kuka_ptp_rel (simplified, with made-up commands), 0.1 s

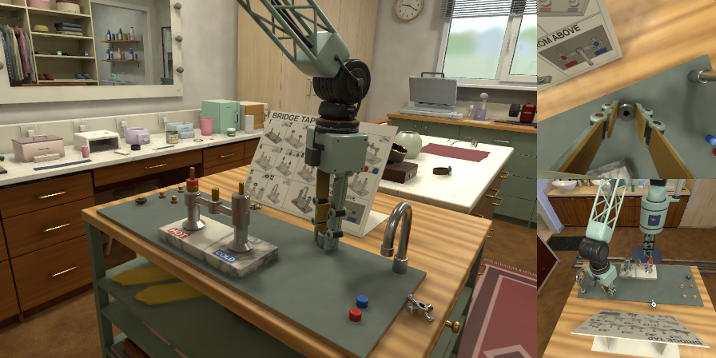R joints 20 65 63 0 52 11, 978 -341 899, 0 0 -100, -51 -86 0, 35. Torso joints 233. Camera 323 -681 1257, 75 59 -30, 63 -78 4

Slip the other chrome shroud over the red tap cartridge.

PTP_REL {A1 0.00, A2 -0.32, A3 0.07, A4 0.00, A5 0.24, A6 0.00}
GRIP(24.8)
